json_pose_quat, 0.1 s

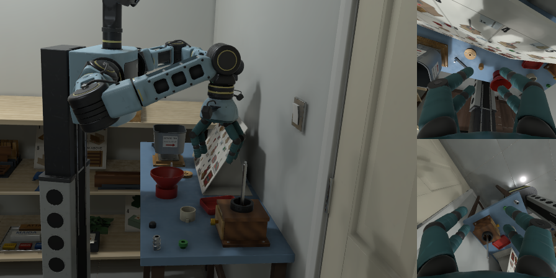R 423 -449 339, 0 0 -100, -95 31 0, 62, tips 19 -39 131, 19 39 131, -19 38 131, -19 -39 131. L 393 266 256, -24 -15 -96, 51 -86 0, 42, tips 19 29 131, 19 -29 131, -19 -29 131, -19 28 131. Base. Camera 445 -1471 653, -4 96 -27, 100 6 6
{"right": {"position": [0.423, -0.449, 0.339], "rotation": [0.000, 0.587, -0.810, -0.002], "gripper": 0.062, "thumb": [0.019, -0.039, 0.131], "index": [0.019, 0.039, 0.131], "middle": [-0.019, 0.038, 0.131], "ring": [-0.019, -0.039, 0.131]}, "left": {"position": [0.393, 0.266, 0.256], "rotation": [0.039, 0.955, 0.260, -0.138], "gripper": 0.042, "thumb": [0.019, 0.029, 0.131], "index": [0.019, -0.029, 0.131], "middle": [-0.019, -0.029, 0.131], "ring": [-0.019, 0.028, 0.131]}, "base": [0.000, 0.000, 0.000]}

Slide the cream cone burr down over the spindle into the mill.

{"right": {"rotation": [0.001, 0.587, -0.810, -0.002], "gripper": 0.061, "index": [0.019, 0.038, 0.131], "middle": [-0.019, 0.039, 0.131]}, "left": {"position": [0.375, 0.332, 0.256], "rotation": [0.053, 0.933, 0.316, -0.165], "gripper": 0.043, "index": [0.019, -0.030, 0.131], "ring": [-0.019, 0.029, 0.131]}}
